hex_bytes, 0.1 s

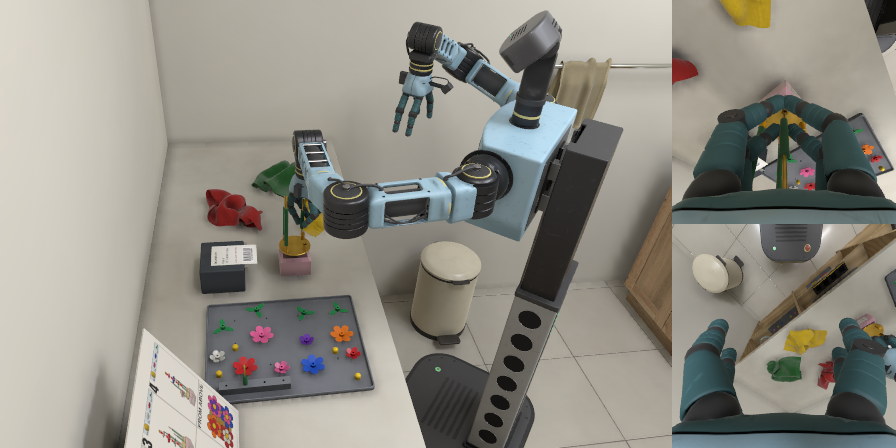R 243 666 1387, 0 100 0, -53 0 -85, 112, tips 19 -66 131, 19 66 131, -19 66 131, -19 -66 131. L -31 882 1219, 0 100 -1, 86 0 -52, 0, tips 19 5 130, 19 -6 130, -19 -10 131, -19 10 131. Base. Camera 1855, 3 59 81, 100 -6 0

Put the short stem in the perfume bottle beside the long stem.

8008008008008008000008008008008008008008008008008008008007F97FF80A800800800FFF800800800800800800800800800800800800800800800
